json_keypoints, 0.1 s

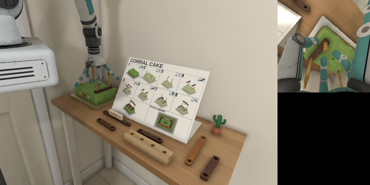R 399 332 960, 1 0 -100, 0 100 0, 46, tips 0 -32 147, 112 -36 130, 18 25 147, -18 25 146, -110 -36 132. Base. Camera 118 -485 1257, 52 76 -39, 83 -55 3
{"arm": {"points": [398.0, 331.4, 1080.4, 399.1, 298.4, 960.4, 399.1, 364.7, 960.5], "thumb": [0.0, -31.7, 146.9], "index": [111.6, -36.4, 130.4], "middle": [18.0, 25.0, 146.6], "ring": [-18.4, 24.9, 146.1], "little": [-109.7, -36.0, 132.0]}, "base": [0.0, 0.0, 0.000]}

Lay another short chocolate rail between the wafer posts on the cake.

{"arm": {"points": [390.8, 316.0, 1084.4, 387.8, 282.9, 964.4, 395.9, 348.9, 964.5], "index": [112.6, -36.4, 129.4], "middle": [18.1, 25.3, 146.7], "ring": [-18.0, 24.1, 146.1], "little": [-112.8, -36.2, 129.1]}, "base": [-0.1, -0.2, 0.000]}
